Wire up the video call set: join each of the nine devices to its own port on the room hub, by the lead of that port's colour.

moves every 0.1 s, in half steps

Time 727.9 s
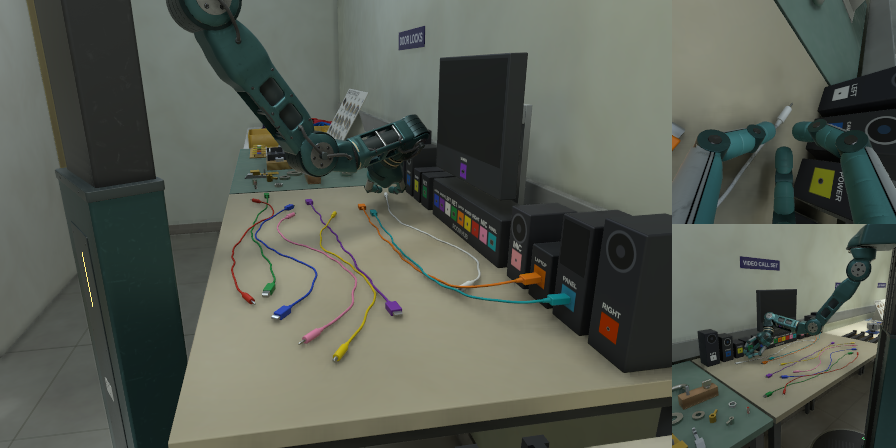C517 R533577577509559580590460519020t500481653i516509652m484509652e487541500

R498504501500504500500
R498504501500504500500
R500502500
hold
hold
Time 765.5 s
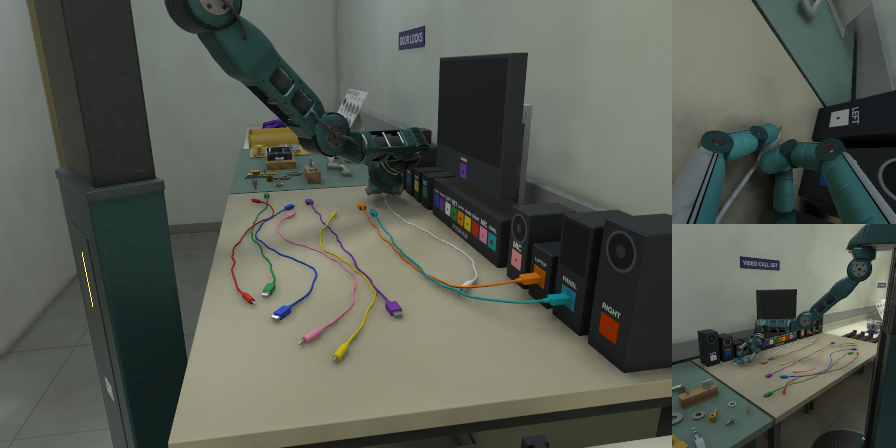C517 R534582593505552585589459520013t500485652i487493628m487507652e494532510

R499514503
R498510501
R500506500
hold
hold
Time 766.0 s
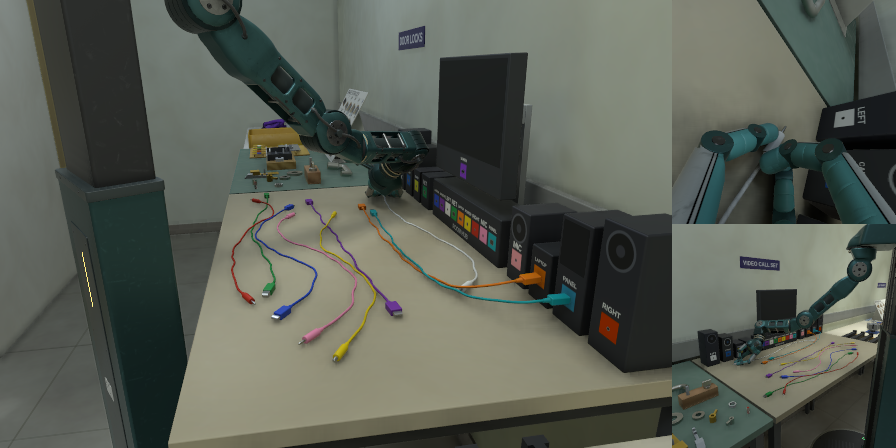C517 R534584593505552585589459520013t500485652i487493628m487507652e495531510

Ri500500501
Ri501500501
hold
Rm497501500
hold
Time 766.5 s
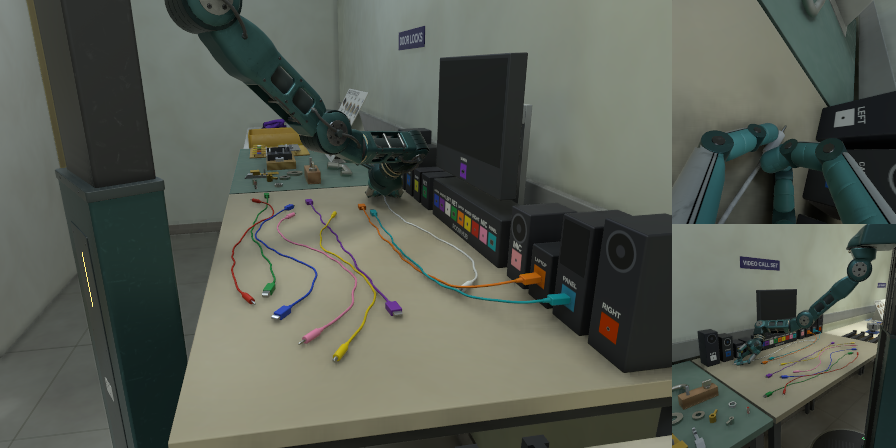C517 R534584593505552585589459520013t500485652i488493629m487508652e495531510

hold
Ri500500499
Ri499499499
hold
hold
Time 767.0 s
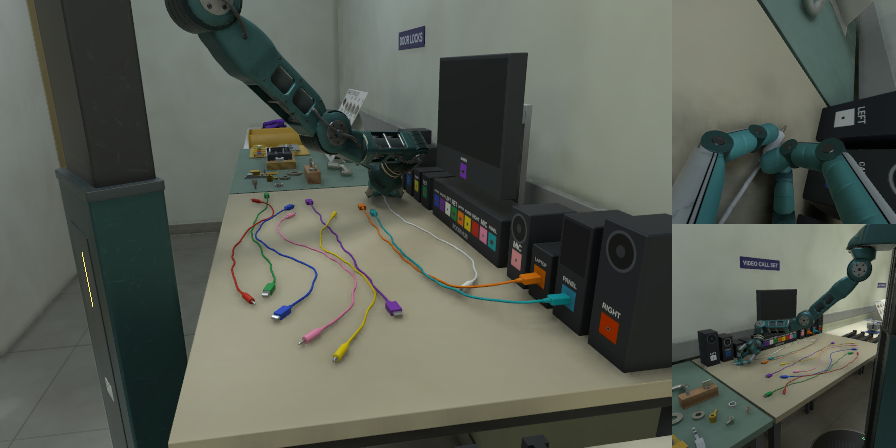C517 R534584593505552585589459520015t500485652i487493628m485509652e495531510

hold
Ri501500500
Ri501501501
hold
hold
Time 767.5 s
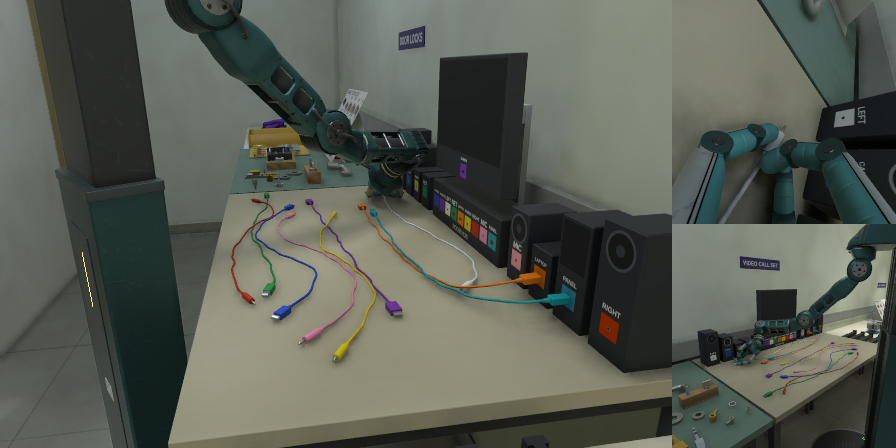C517 R534584593505552585589459520015t500484652i488493628m485509652e495531510

hold
hold
R501500502
R499498503
R500498504
R498502505
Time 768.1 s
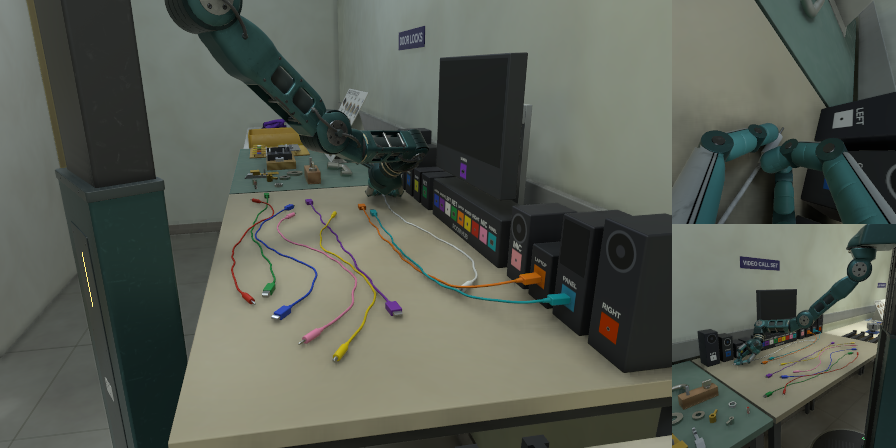C517 R534583594505552585589459520015t500485652i488493629m485509652e495531511

R500506504
hold
R500506500
Ri499499499
hold
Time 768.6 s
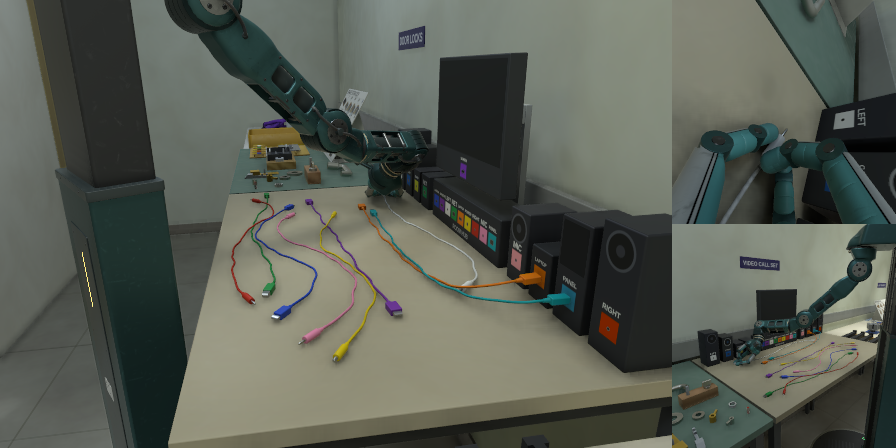C517 R534584594505552585589458520015t500485652i488493628m485509652e495531511

R500504500i498499499
Ri498499500
hold
Ri500500501
Ri501501501
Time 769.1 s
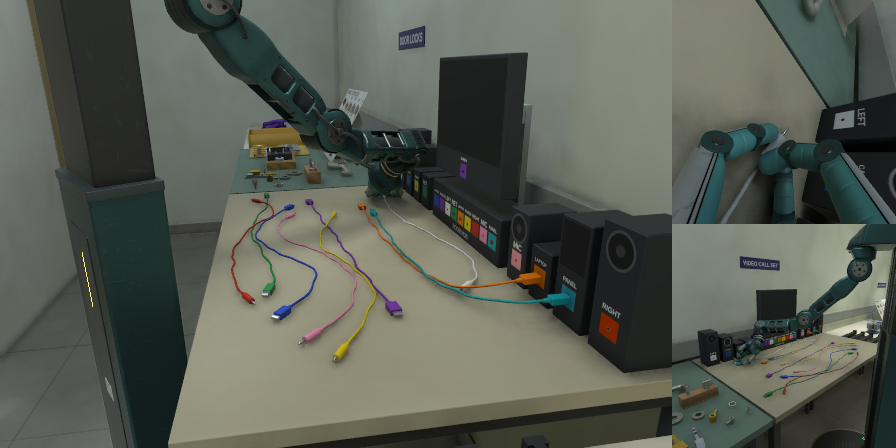C517 R534584594505552585589458520016t500484652i487492628m485509652e495531511

Ri502501502
Ri503502502
hold
hold
hold
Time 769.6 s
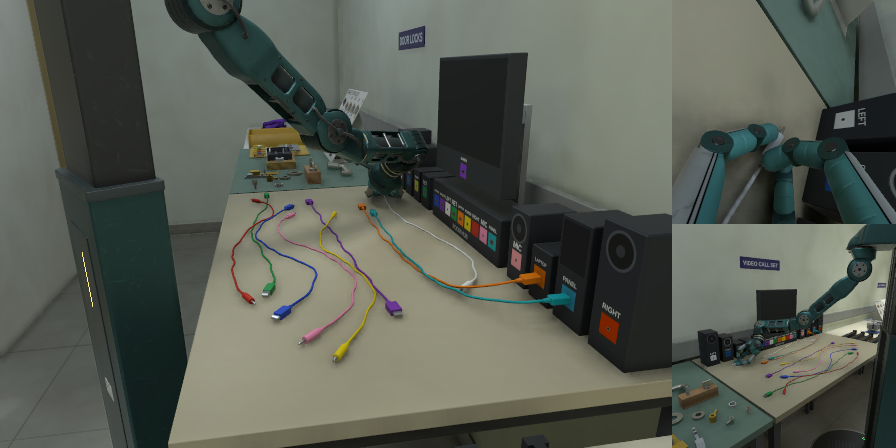C517 R534584594505552585589458520013t500485652i490494630m485509652e495531511

Ri498499499m499501501
Ri496498497
Ri496497497
Ri496497497m498501501
hold
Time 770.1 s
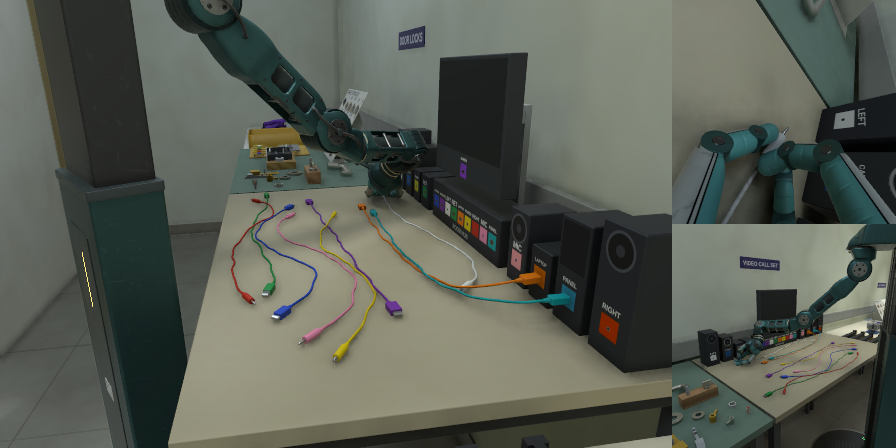C517 R534584594505552585589458520017t500485652i485491626m485509653e495531511

Ri499500500
Ri502501502m498501501
Ri505503504
Rm497502501
Ri502501502
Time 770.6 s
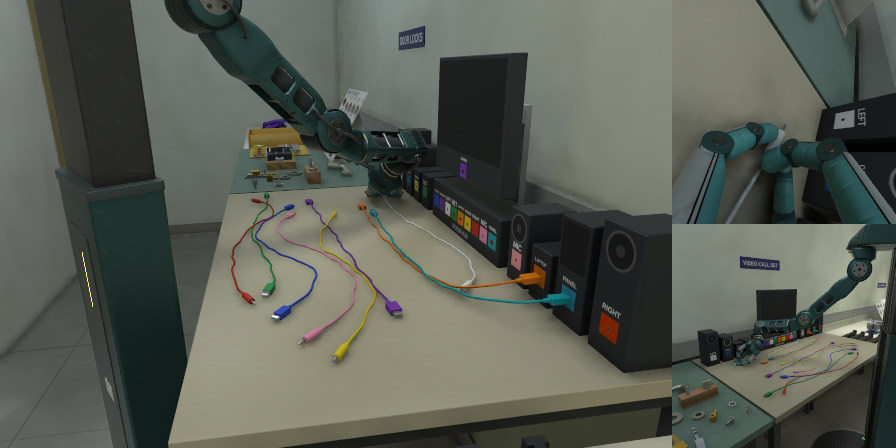C517 R534584594505552585589458520014t500484652i489493629m485509653e495531511

Ri500500499
hold
Ri499499499
hold
hold
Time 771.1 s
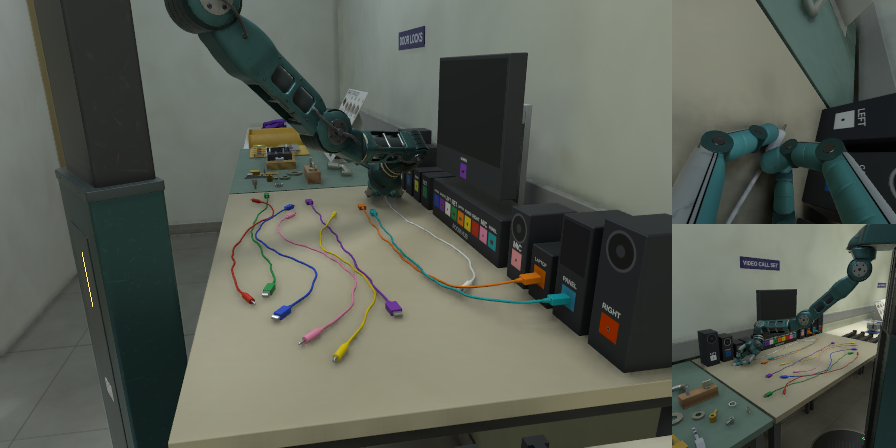C517 R534584594505552585589458520015t500485652i488493628m485509652e495531511

hold
Rt500504500m504498500
hold
hold
Rt500503499m502499500
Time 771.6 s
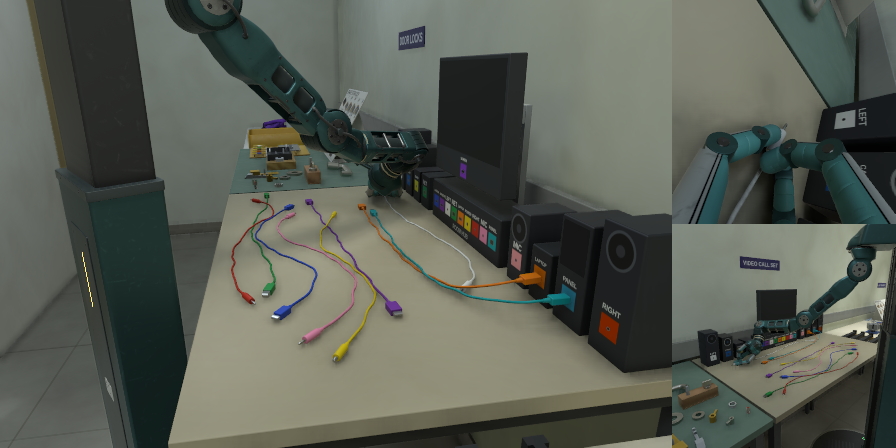C517 R534584594505552585589459520011t500488652i488493628m487507653e495531511

Rt500506497m502499500
Rm503498500
Rt500505497
hold
Rt500501499
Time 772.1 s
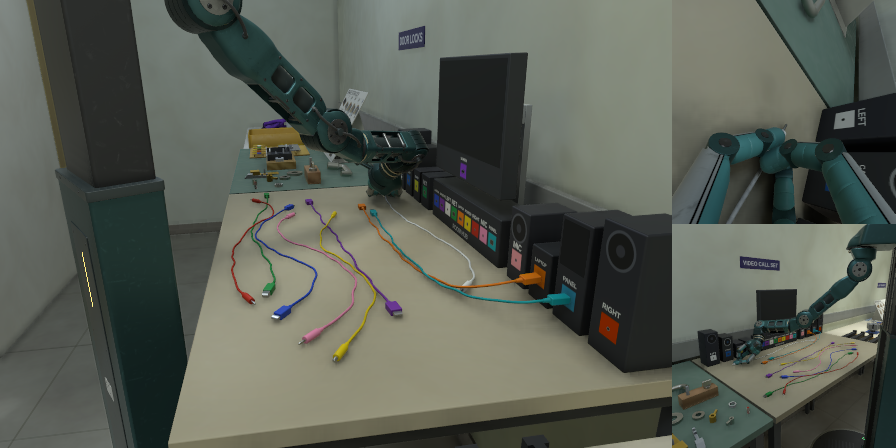C517 R534584594505552585589459520008t500492650i488493628m487508654e495531511

Rt500499500
hold
hold
R500498500t500499501m502499499
R499494498498500501500t500500501m501500500
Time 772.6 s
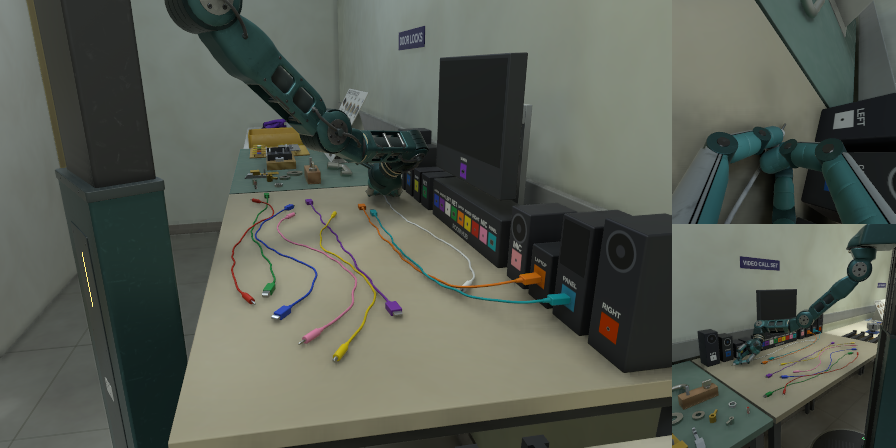C517 R534583594505552585589459520009t500490651i488493628m488507654e495531511

R496488488489500501500t500500499m499500500
R494484479481500498500t500499499i501501500m498501500
R495488482486500498500t500494500i514508513m495503499
Rt500494502i519511519m497502499
Ri519511518
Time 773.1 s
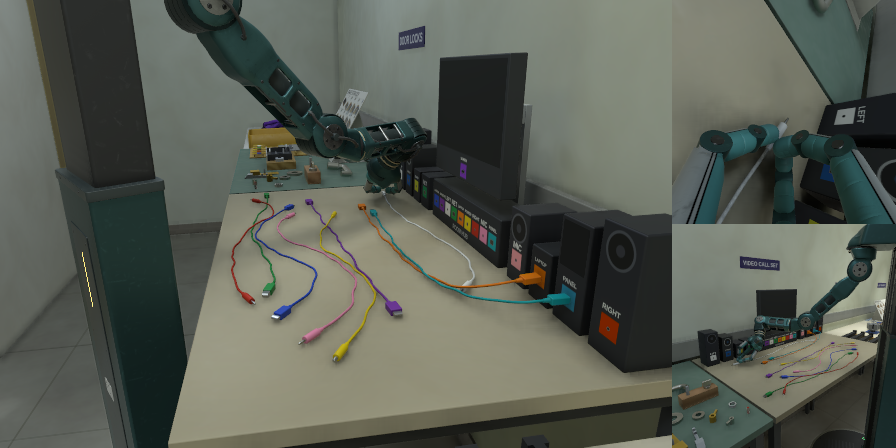C517 R533581590505560580589460524006t500485651i498499640m485509653e493533510

Rt500498501i514508511
R501504502i509505506
R503508510499498498500m501500500
R506510517499496498500i503502502
R505512515i502501501
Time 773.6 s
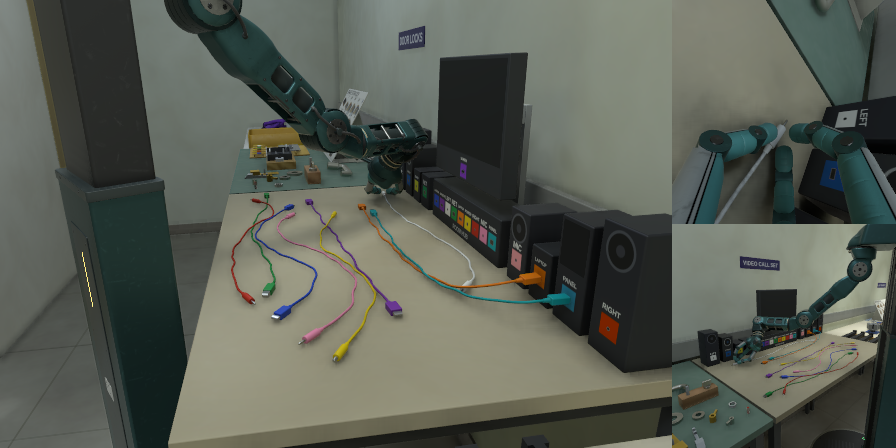C517 R534582593504560580588460526016t500483652i513508652m485509653e494531512

R502514508
R501514502
R500510500
hold
R500506500t500499501
hold
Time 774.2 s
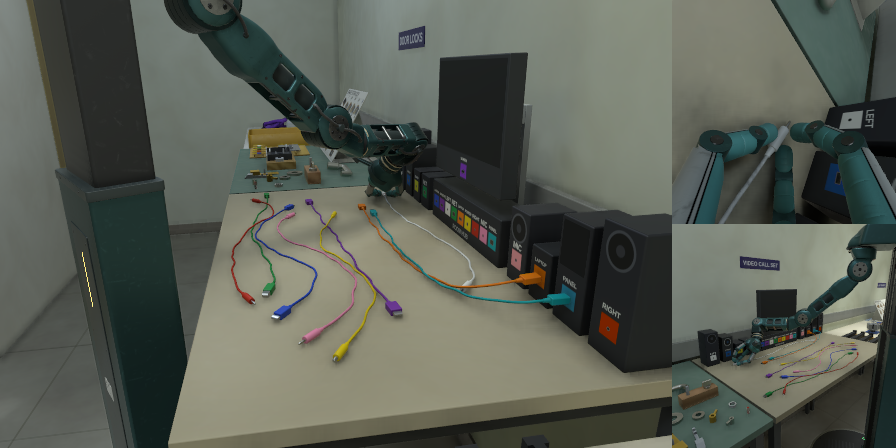C517 R534584593504560580588460526016t500484652i514508652m486508653e495529513

hold
Rt500501501i498499501m502499500
Rt500504501i496498501m504497500
Rt500504500
Rt500499500i495497500m501500500
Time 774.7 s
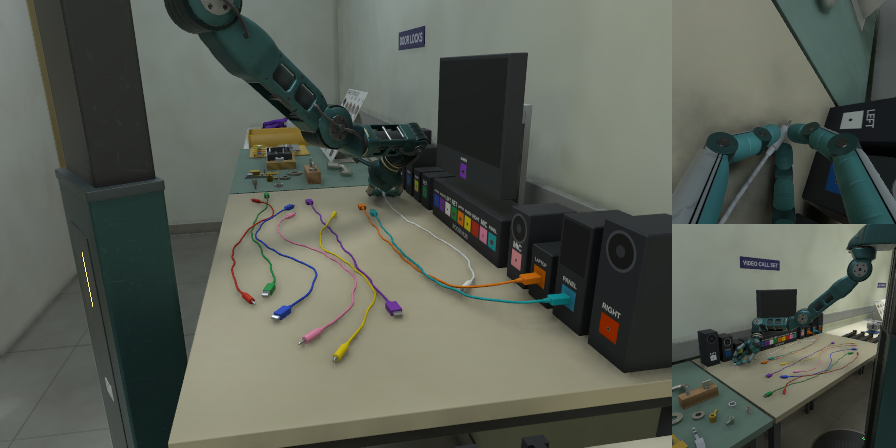C517 R534584593504560580588460526010t500487653i511506653m488507653e495529513

Rt500499499i494497499
Rt500499500i494497499
Rt500502499i497499498m503498498
Rt500504499i496498497m506496497
hold
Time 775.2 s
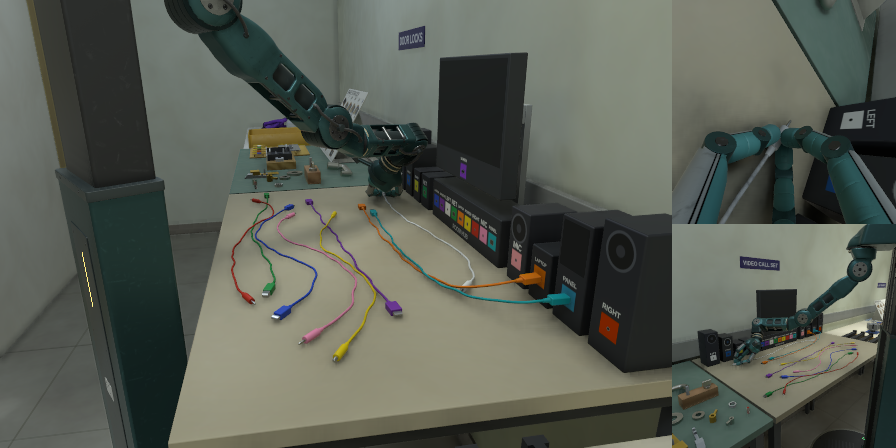C517 R534584593504560580588460526004t500487652i504502651m489507652e495529513

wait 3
R500506500
hold
hold
R501504502
R501500502
R500498500
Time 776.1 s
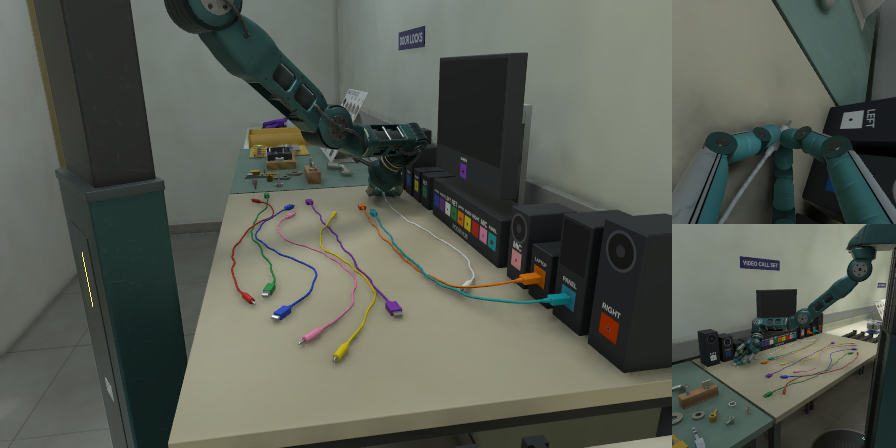C517 R534584593504560580588460526003t500487652i504502650m489506652e495529513

R500496500i499500500m504498499
R500494500
R500494500m504498498
R500496500m504498498
Rt500502499
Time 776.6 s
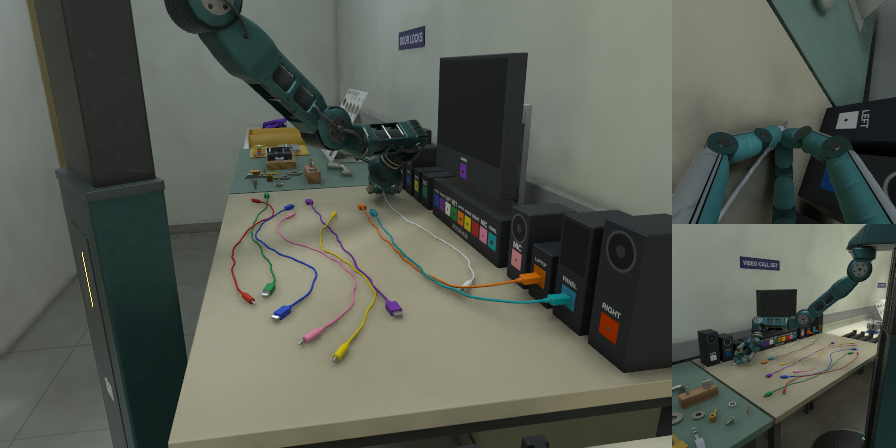C517 R534582593504560580588460526001t500489652i504503651m491505652e495530513

Rt500504501i499500502m503498501
hold
Rt500505500m504497500
R501502502496498500500t500496499i507504499m497502499
R499500503491500500500t500493499i509505499m494503499
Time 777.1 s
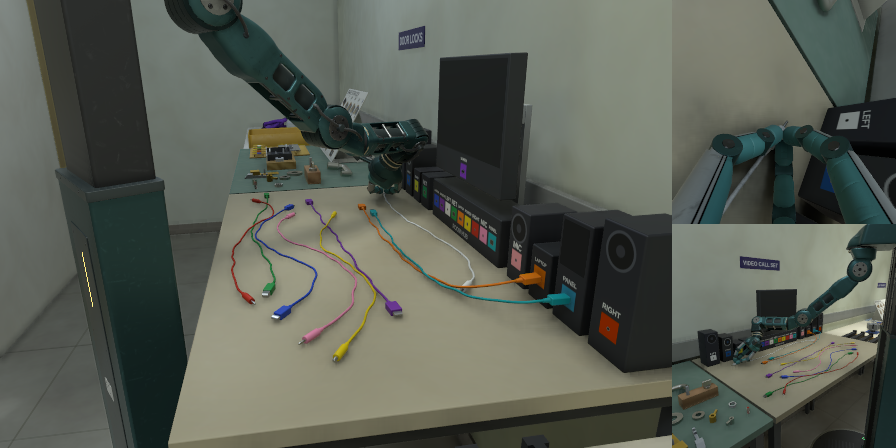C517 R534582593504562579588460527004t500488653i508505653m491505653e495529513

R500498504487500500500
R499500503487500500500m496502500
R502500504489500501500
R501502502494500501500
hold
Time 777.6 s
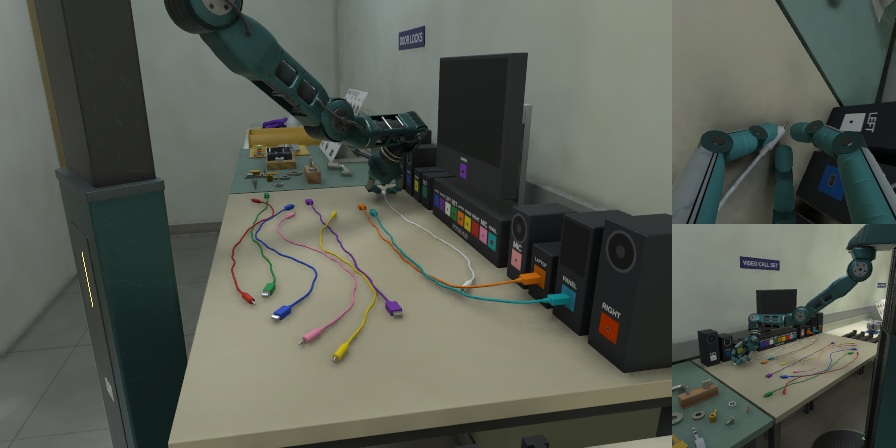C517 R534582594504568573588463530016t500483653i514508653m486508653e497526516

hold
R498506501
R496510502
R499514503
R501514502
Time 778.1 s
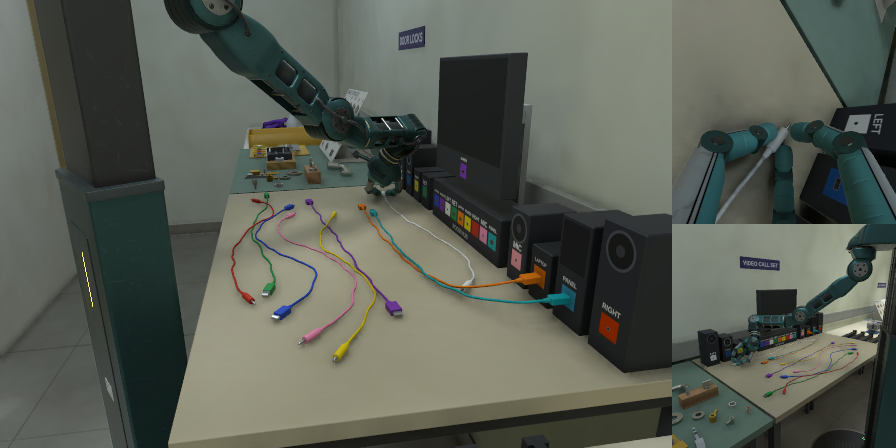C517 R534584594504568573588463530016t500484653i514508653m486508653e497525517

R500512500
R500514500
hold
R502512499t500497501
hold
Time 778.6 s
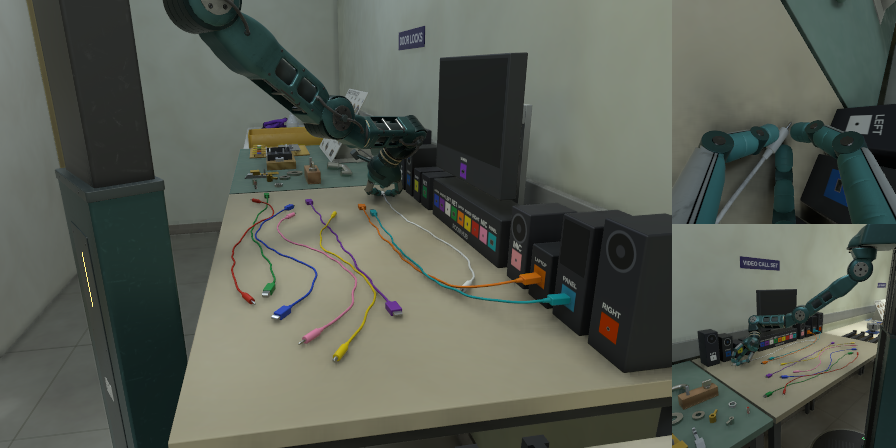C517 R533584594504568573588463530015t500485652i514508653m486508652e497525517

Rt500496501
Rt500500501i497498500m502499500
Ri497498499m502499499
Rt500503499i493496497m506496497
Rt500505497i491495494m510494494
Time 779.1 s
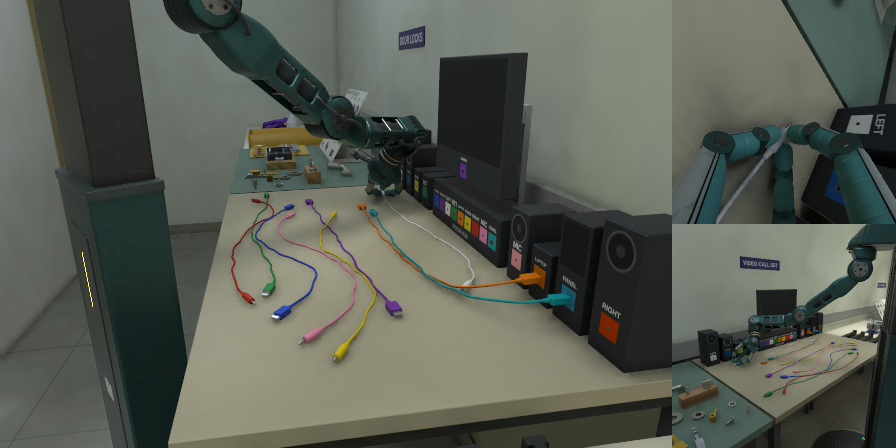C517 R534584594504568573588463530009t500487651i511506652m488507652e497525517

Rt500505497i492495495
Rt500505498
Rm509495496
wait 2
Rt500504498i506503503
hold
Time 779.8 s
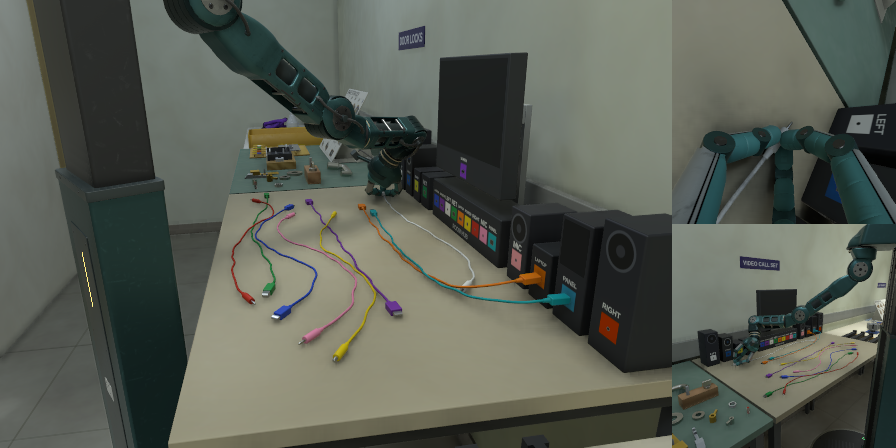C517 R534584594504568573588463530003t500488651i505503648m489506651e497525517

Ri506503503
Ri506503503
hold
Rt500503499
hold
hold
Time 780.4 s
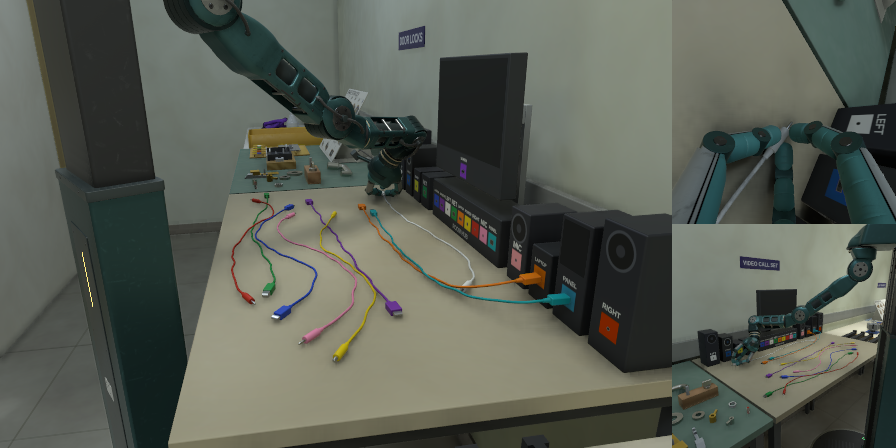C517 R534584594504568573588463530010t500488651i513508652m489506651e497525517

hold
R500506500
R500502500
R500500500
R499498498
R499496498m506497497
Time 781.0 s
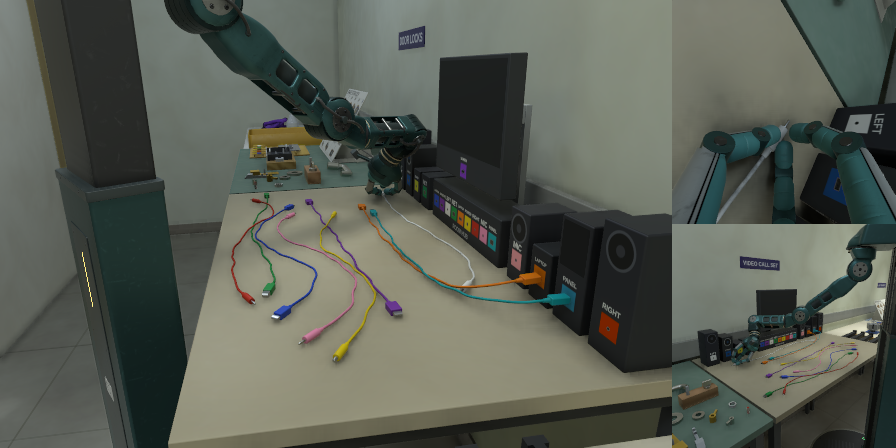C517 R534584594504568573588463530007t500488651i513508652m492504650e497525517

R500494500
Rt500502499m502498498
Rm503498498
hold
hold
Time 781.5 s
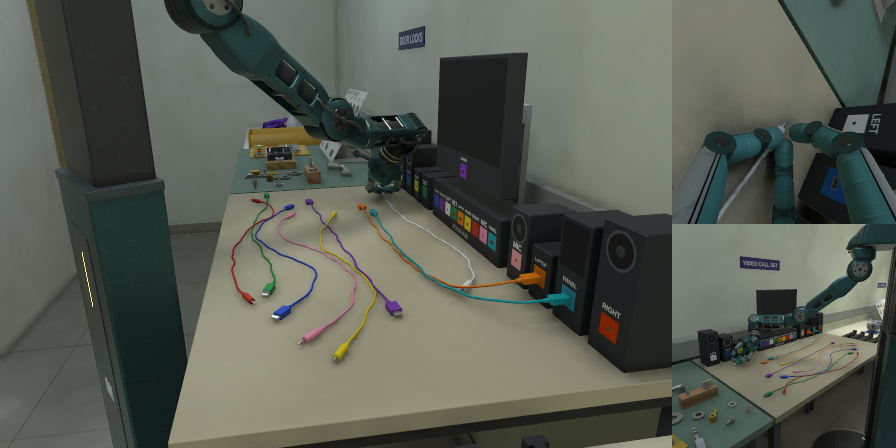C517 R534583594504568573588463530004t500489650i513508652m496503648e497526517

hold
R500500500t500494502i501501500m491505504
R501500502m490506504
R501498506t500495502
R500498513
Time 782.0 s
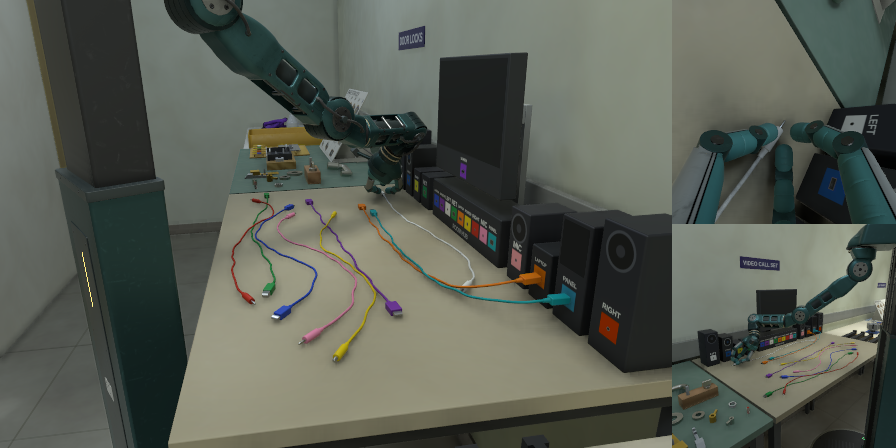C517 R534582595504568573588463530015t500484652i514508652m487507652e497525517

R501500511
R500506504
R500510500
R500512500
hold
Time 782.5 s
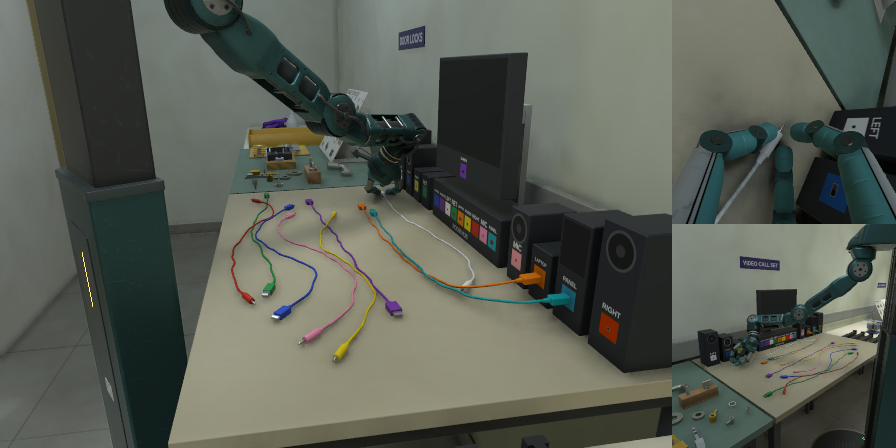C517 R534583596504568573588463530016t500483652i514508652m486508652e497523518

R500506500
R497504499
R492504497
R484504499
R479504497
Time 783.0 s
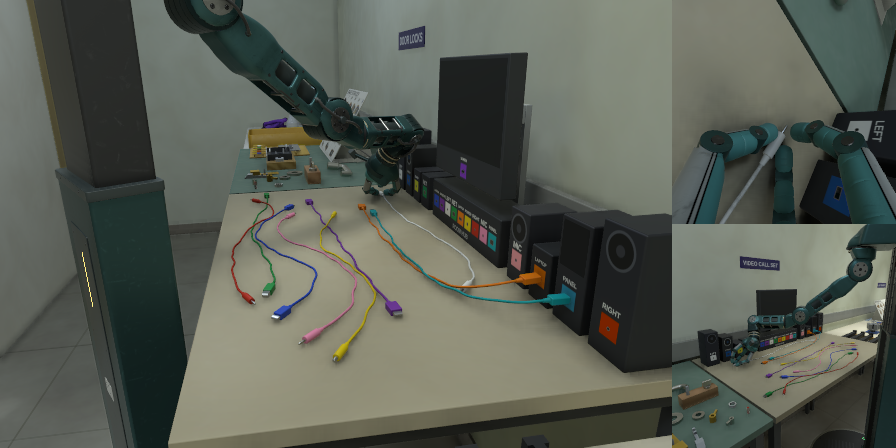C517 R532584596504568573588463530016t500484652i514508652m486508652e496526518

R474504497
R473504496
R476502497t500498501
R479502497
R486502498
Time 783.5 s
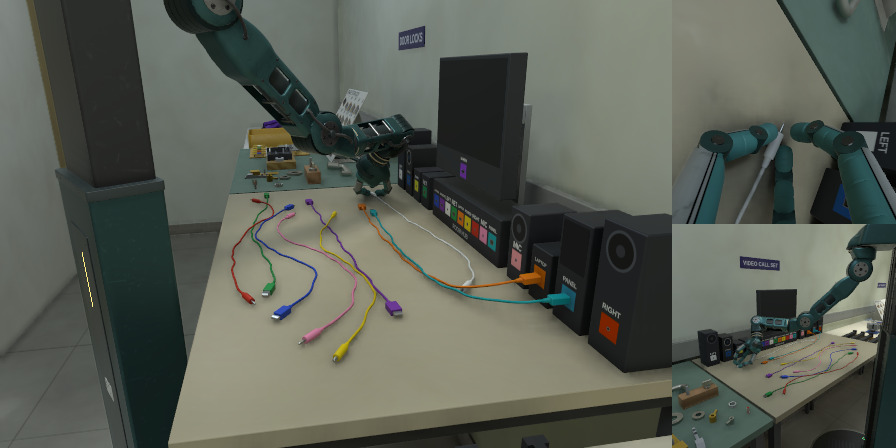C517 R526584595504568573588463530016t500484652i514508652m486508652e490532515

R493502499
R498496501t500498500
R502486499
R502476490
R502470477t500501500
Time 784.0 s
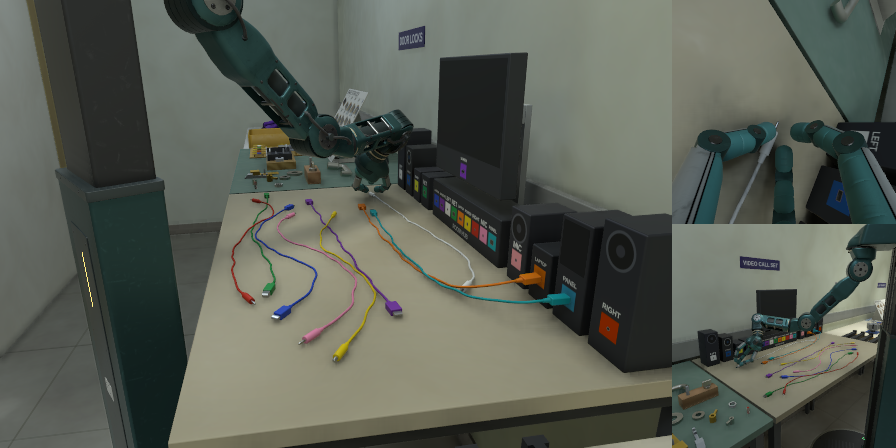C517 R525580593504568573588463530017t500482652i514508652m486508652e489534514

R500472469
R500480469
R499490480
hold
R501502502
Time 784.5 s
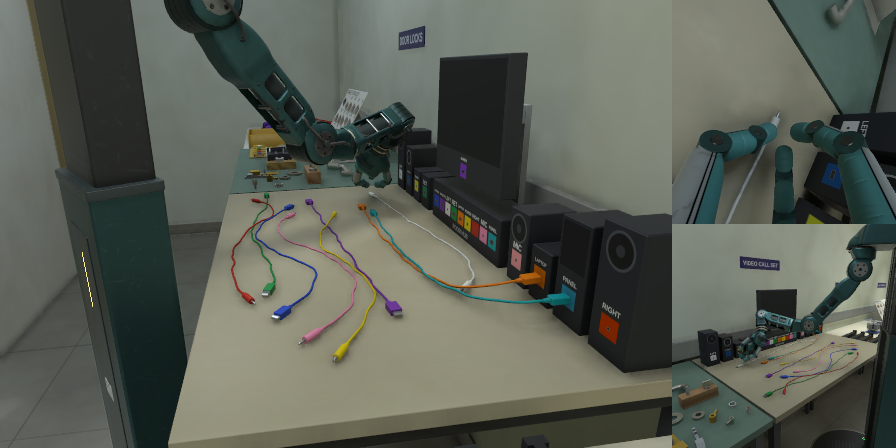C517 R525576588504568573588463530017t500483652i514508652m486508652e488537510

hold
Rt500497500i503502500m497502500
R500498500497506504500t500492500i508505500m492504500
R499494503496512506500t500488500i511506500m489506500
R498490505493518508500
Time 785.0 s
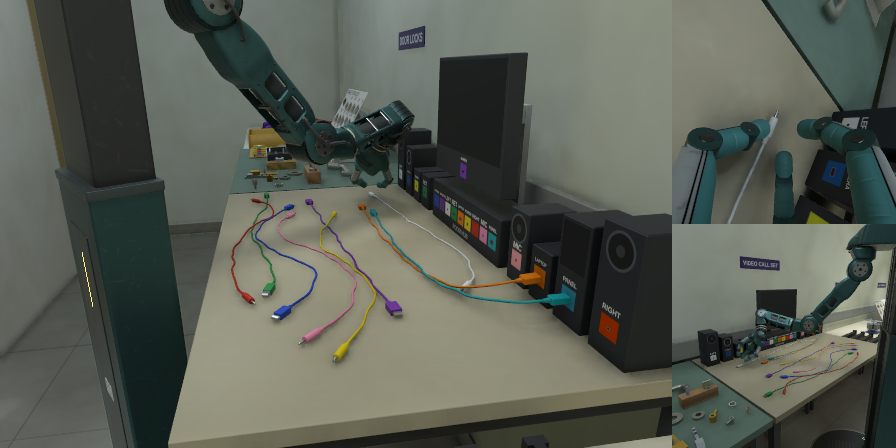C517 R525575588505569572590466527032t500475652i521512652m479512652e487537510

R499490507492522511500
R499488507491526513500
R498488505490530516500
R496492504488532517500
R494496505488532517500
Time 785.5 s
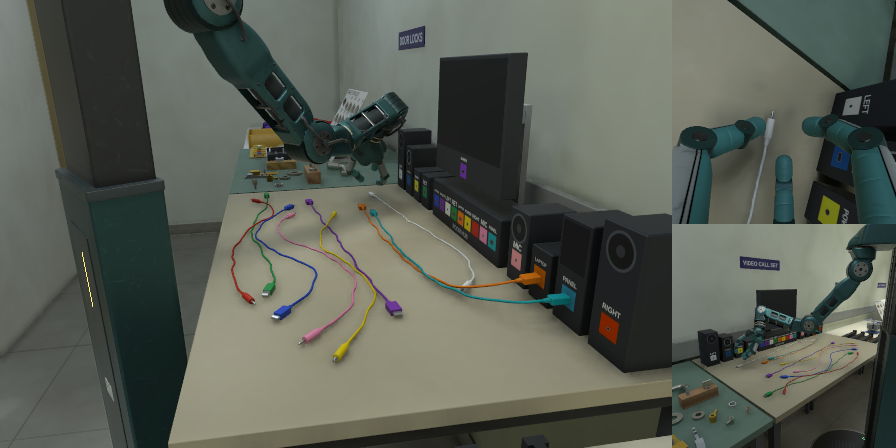C517 R525572590513578561598480504042t500470652i525515652m474515652e486536512

R496498506488532517500
R499498507488534517500
R499500507488534517500
R498502505488532515500
R500502504488532515500
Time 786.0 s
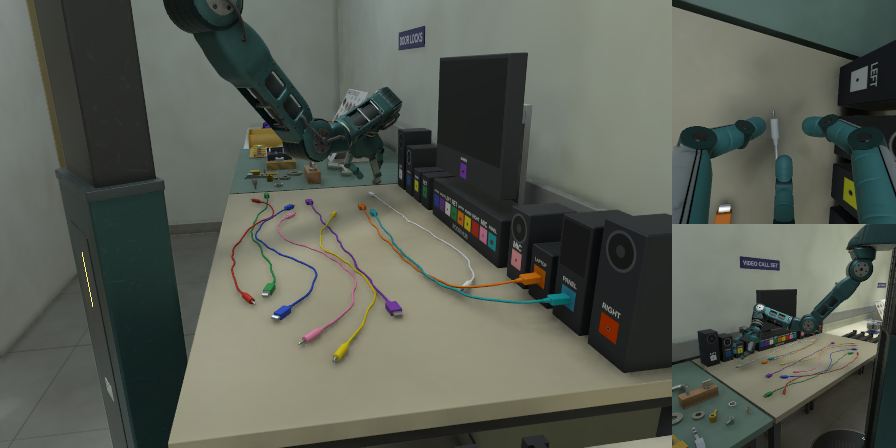C517 R524572591517585549597493478042t500470652i525515652m474515652e485536514

R501502506488532517500
R501502506490532516500
R498502505490532516500
R497502504488534517500
R496504504488534517500
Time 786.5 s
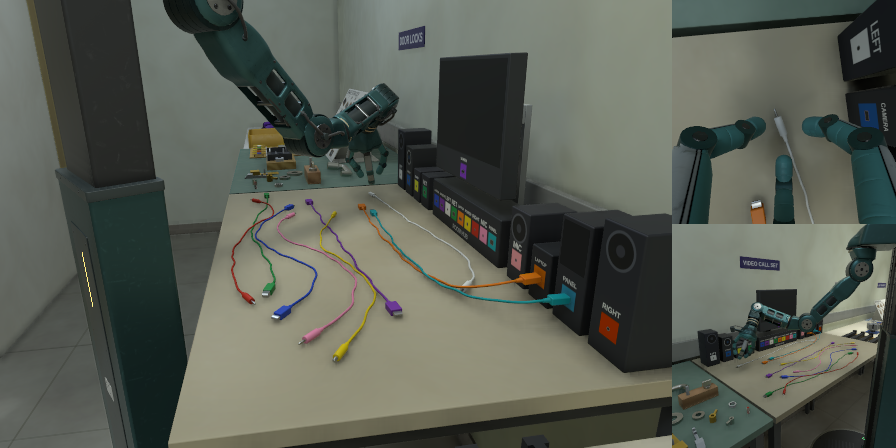C517 R524572592516593533585504448042t500470652i525515652m474515652e485534517

R496506504488532515500
R495508503489532514500
R496510504490532516500
R497514504490534516500
R500516504490534516500
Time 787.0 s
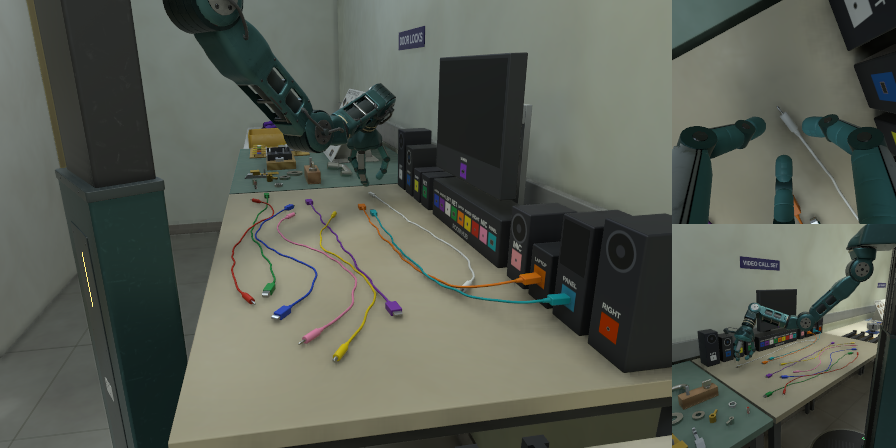C517 R523574593511597520567508426042t500470652i525515652m474515652e485532520

R502520504490534516500
R506520504489532514500
R509520504489530514500
R511518504491528513500
R512514501494524510500
